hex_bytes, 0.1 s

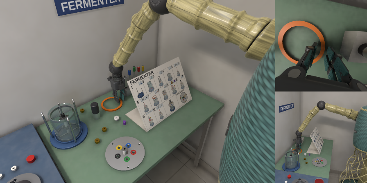R -137 756 957, 1 100 0, 83 -1 56, 32. Base. Camera 784, -1 59 80, 100 2 0

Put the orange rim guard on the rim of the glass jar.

7FC7FF81B800800800BD6800800800
